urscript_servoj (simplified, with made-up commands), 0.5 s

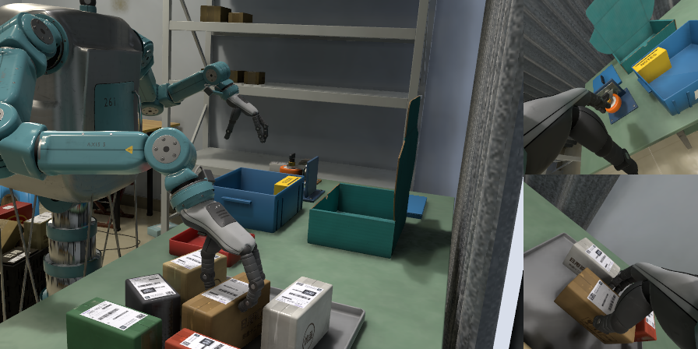R joints 37 55 -28 83 38 -62 36, 557 -485 887, 0 -1 -100, 93 -38 0, 52, tips 15 14 124, 21 81 125, 4 81 125. L joints -20 52 35 134 55 -79 17, 360 414 972, 0 0 -100, -100 0 0, 96, tips 15 12 123, 21 -106 124, 4 -106 125. Torso joints 328. Base. Camera 728 -1153 1229, -19 96 -23, 98 20 5
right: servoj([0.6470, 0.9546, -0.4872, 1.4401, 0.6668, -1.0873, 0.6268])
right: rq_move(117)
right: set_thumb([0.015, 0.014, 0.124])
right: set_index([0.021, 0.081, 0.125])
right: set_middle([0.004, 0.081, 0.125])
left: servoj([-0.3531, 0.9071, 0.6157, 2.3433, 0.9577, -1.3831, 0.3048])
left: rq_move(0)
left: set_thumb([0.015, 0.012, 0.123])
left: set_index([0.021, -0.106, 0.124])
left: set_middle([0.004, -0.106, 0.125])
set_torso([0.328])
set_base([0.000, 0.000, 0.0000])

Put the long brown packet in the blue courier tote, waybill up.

right: servoj([0.7740, 1.0218, -0.4424, 1.6216, 0.7584, -1.3260, 0.6104])
right: rq_move(155)
right: set_thumb([0.016, 0.026, 0.123])
right: set_index([0.021, 0.073, 0.124])
right: set_middle([0.004, 0.076, 0.124])
left: servoj([-0.3541, 0.9061, 0.6167, 2.3425, 0.9581, -1.3823, 0.3032])
